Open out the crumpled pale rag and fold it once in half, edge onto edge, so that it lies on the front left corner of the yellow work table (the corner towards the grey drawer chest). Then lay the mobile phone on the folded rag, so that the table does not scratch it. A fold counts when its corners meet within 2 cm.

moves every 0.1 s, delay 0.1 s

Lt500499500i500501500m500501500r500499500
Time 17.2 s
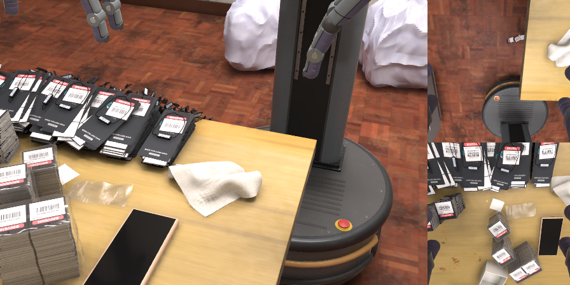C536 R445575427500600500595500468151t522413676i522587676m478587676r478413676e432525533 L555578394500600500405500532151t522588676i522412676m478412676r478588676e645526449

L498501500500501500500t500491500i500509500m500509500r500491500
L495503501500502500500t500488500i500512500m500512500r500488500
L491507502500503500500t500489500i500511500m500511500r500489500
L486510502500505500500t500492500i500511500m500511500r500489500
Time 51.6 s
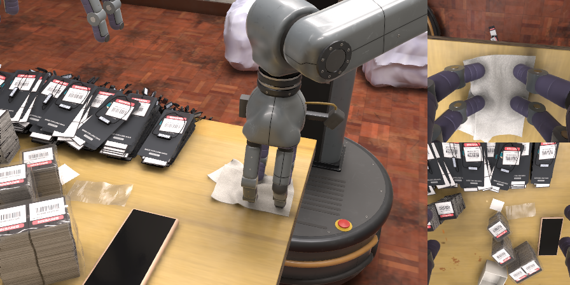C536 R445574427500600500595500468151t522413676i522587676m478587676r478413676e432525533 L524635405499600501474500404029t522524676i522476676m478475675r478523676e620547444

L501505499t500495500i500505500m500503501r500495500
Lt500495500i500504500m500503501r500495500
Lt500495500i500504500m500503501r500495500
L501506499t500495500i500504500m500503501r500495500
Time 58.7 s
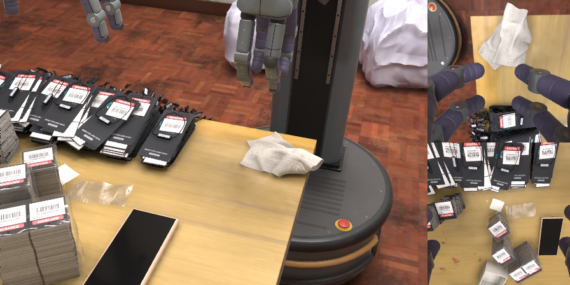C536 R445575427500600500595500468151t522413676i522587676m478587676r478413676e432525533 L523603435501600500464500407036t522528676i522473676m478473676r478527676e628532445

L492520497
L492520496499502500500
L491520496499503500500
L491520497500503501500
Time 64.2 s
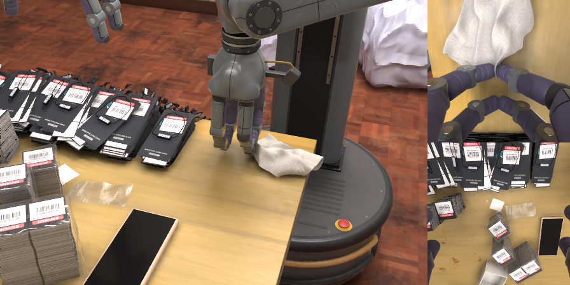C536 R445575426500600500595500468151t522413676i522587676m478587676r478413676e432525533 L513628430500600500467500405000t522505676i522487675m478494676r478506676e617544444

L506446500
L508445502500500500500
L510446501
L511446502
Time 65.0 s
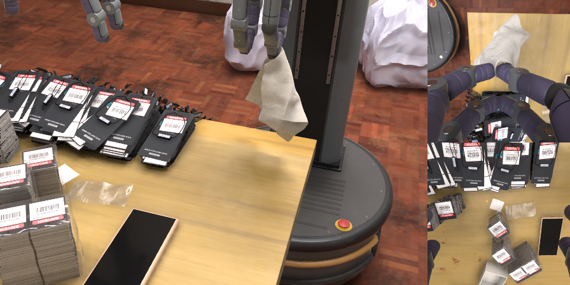C536 R445574427500600500595500468151t522413676i522587676m478587676r478413676e432525533 L521583432499600500468499405000t522505676i522487675m478494676r478506676e626527446

L503488501e501491502
hold
hold
hold
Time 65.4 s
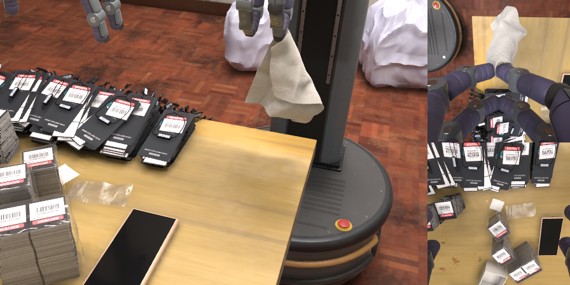C536 R445575427500600500595500468151t522413676i522587676m478587676r478413676e432525533 L522580432500600500468500405000t522505676i522487675m478494676r478506676e627524446

hold
hold
hold
hold
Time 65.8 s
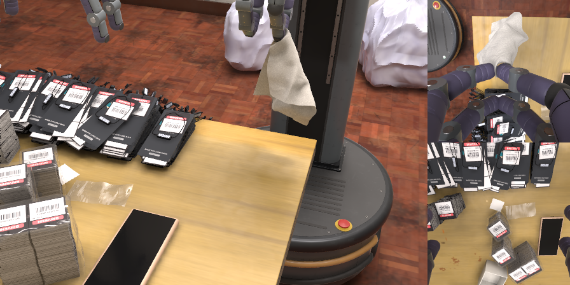C536 R445575427500600500595500468151t522413676i522587676m478587676r478413676e432525533 L522580432500600500468500405000t522505676i522487675m478494676r478506676e627524446

hold
hold
hold
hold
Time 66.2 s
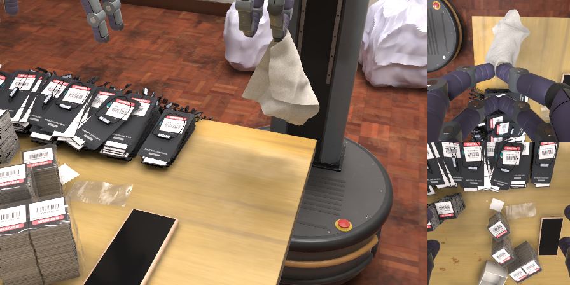C536 R445575427500600500595500468151t522413676i522587676m478587676r478413676e432525533 L522580432500600500468500405000t522505676i522487675m478494676r478506676e627524446

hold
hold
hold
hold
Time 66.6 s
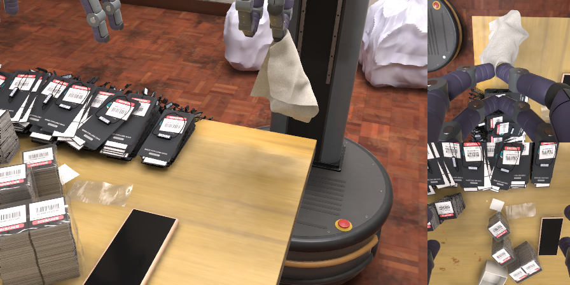C536 R445575427500600500595500468151t522413676i522587676m478587676r478413676e432525533 L522580432500600500468500405000t522505676i522487675m478494676r478506676e627524446

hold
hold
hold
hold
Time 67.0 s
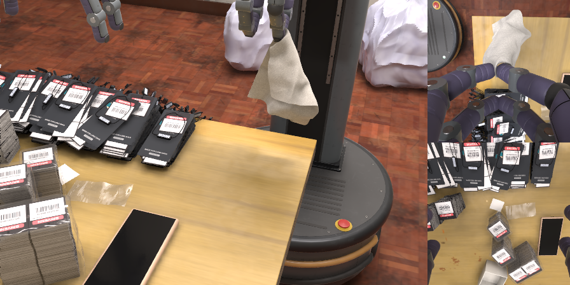C536 R445575427500600500595500468151t522413676i522587676m478587676r478413676e432525533 L522580432500600500468500405000t522505676i522487675m478494676r478506676e627524446

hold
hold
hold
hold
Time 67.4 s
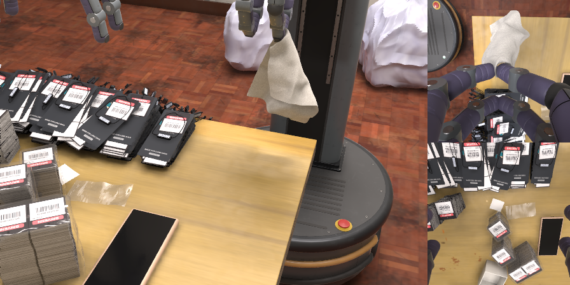C536 R445575427500600500595500468151t522413676i522587676m478587676r478413676e432525533 L522580432500600500468500405000t522505676i522487675m478494676r478506676e627524446

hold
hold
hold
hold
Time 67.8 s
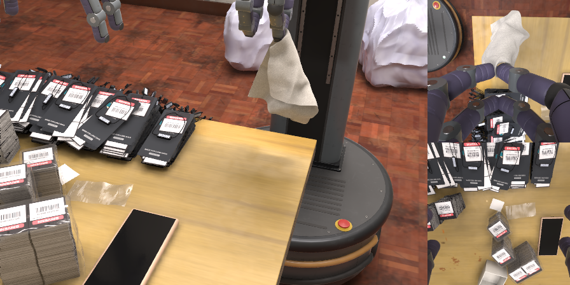C536 R445575427500600500595500468151t522413676i522587676m478587676r478413676e432525533 L522580432500600500468500405000t522505676i522487675m478494676r478506676e627524446

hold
L498509498
L496519494
L493531487
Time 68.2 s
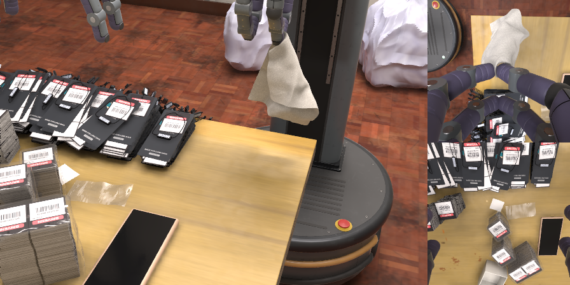C536 R445574427500600500595500468151t522413676i522587676m478587676r478413676e432525533 L521584431500600500468500405000t522505676i522487675m478494676r478506676e626526446

L489538481
L485540475
L483537472
L483536471
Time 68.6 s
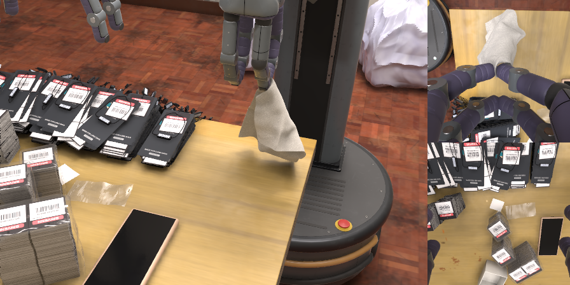C536 R445575426500600500595500468151t522413676i522587676m478587676r478413676e432525533 L515600421500600501467501405000t522505676i522487675m478494676r478506676e618533444

L483535471499500500500
L484533472
L485532474500500500500
L487531476
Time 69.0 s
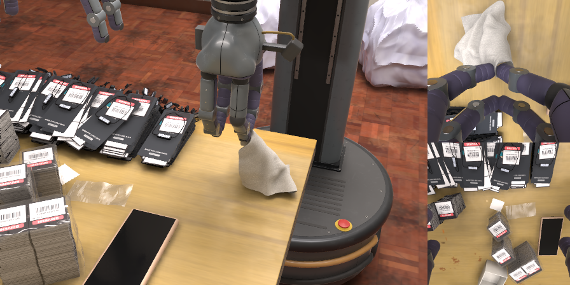C536 R445575427500600500595500468151t522413676i522587676m478587676r478413676e432525533 L507615409501600502467502405000t522505676i522487675m478494676r478506676e606541445

L487530478500500500500
L488529479500500500500
L489527480500500500500
L491521484500500501500
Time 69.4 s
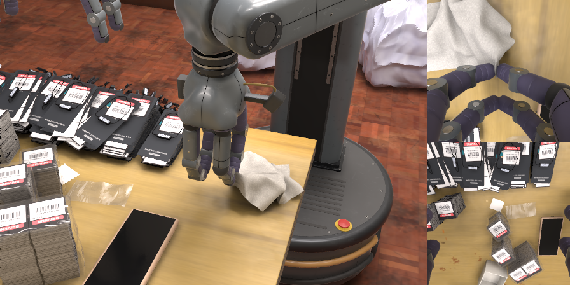C536 R445575426500600500595500468151t522413676i522587676m478587676r478413676e432525533 L502628400502600503467504406000t522505676i522487675m478494676r478506676e593549448

L494514489500500501500
L497507494
hold
hold
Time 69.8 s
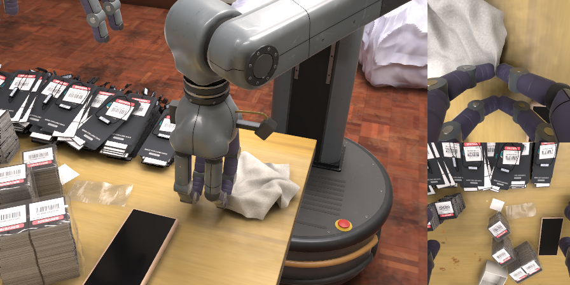C536 R445575427500600500595500468151t522413676i522587676m478587676r478413676e432525533 L500632397501600504467504406000t522505676i522487675m478494676r478506676e589551450

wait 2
Lt500469480i500546471m500545467r500454467
Lt500479487i500534481m500533479r500467479
L500499500t500501496i500510494m500505493r500494493
Lt500516500i500492500m500485499r500514499
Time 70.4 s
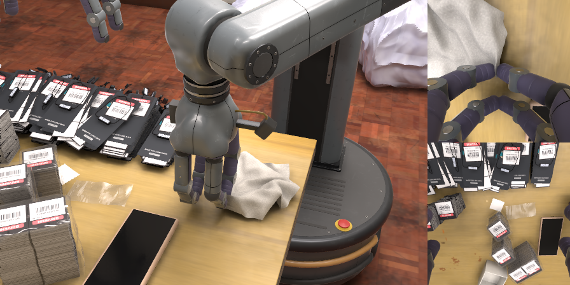C536 R445575427500600500595500468151t522413676i522587676m478587676r478413676e432525533 L500632397501600503467503406000t522507675i522488675m478494676r478507676e589551450

Lt500518501i500487501m500483500r500517500
Lt500516502i500485503r500515502
Lt500506500i500493501
Lt500501500
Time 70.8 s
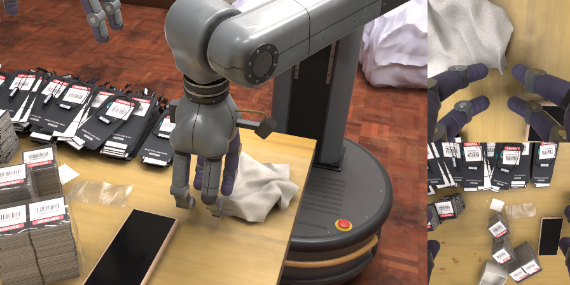C536 R445575427500600500595500468151t522413676i522587676m478587676r478413676e432525533 L500632397501600503467503406030t522525676i522476676m478478676r478523676e589551450

Lt500498500
L500499500
L500498499
L500497499
L500495500
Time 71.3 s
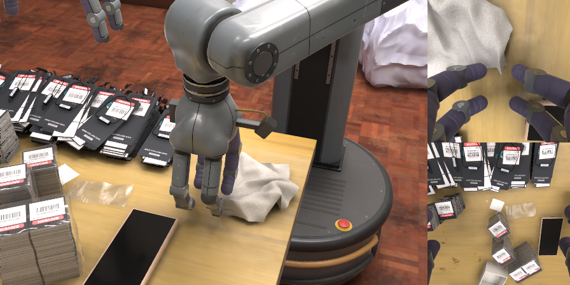C536 R445575427500600500595500468151t522413676i522587676m478587676r478413676e432525533 L500631396501600503467503406028t522523676i522476676m478477676r478523676e589551450

L500491502498500500500
L502486504497502500500
L512482509498506501500
L524481515499510501500
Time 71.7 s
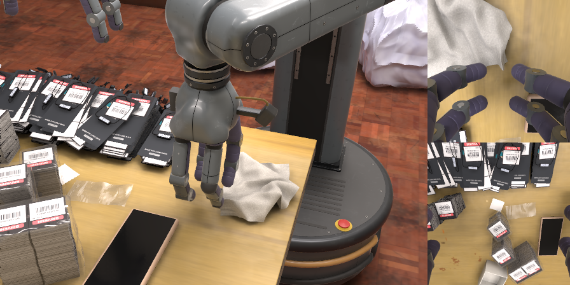C536 R445575427500600500595500468151t522413676i522587676m478587676r478413676e432525533 L502626398500600500463500407028t522523676i522476676m478477676r478523676e595547448

L534485522500515500500
L537491527501519500500
L536497530501522500500
L533501530501523499500
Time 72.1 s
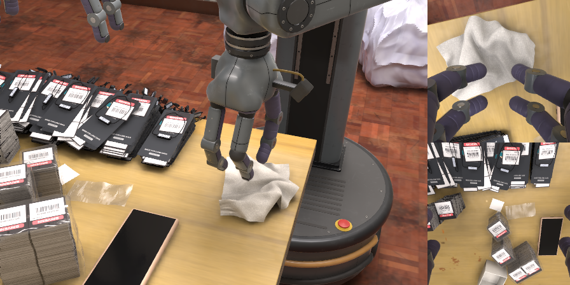C536 R445575426500600500595500468151t522413676i522587676m478587676r478413676e432525533 L517622409499600499440499420028t522523676i522476676m478477676r478523676e617543444

L525502524501519499500
L516502515501513499500
L508501508501507499500
hold
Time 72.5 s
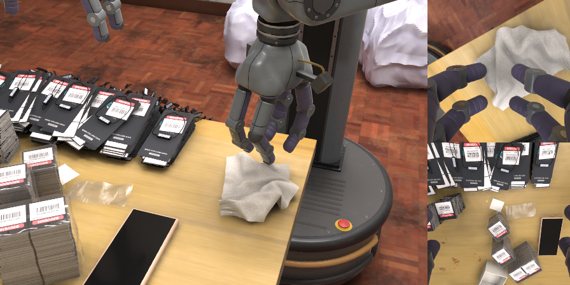C536 R445574427500600500595500468151t522413676i522587676m478587676r478413676e432525533 L525622416500600499425499434028t522523676i522476676m478477676r478523676e626542444

hold
L500500500501500500500
hold
L500501500
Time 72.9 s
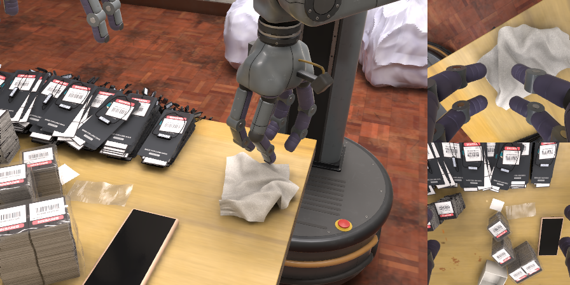C536 R445575427500600500595500468151t522413676i522587676m478587676r478413676e432525533 L525622416500600500425500434028t522523676i522476676m478477676r478523676e626543444

L498505502500499500500
L495510505500498500500
L492516508500497500500e492503499
L490520509500497500500
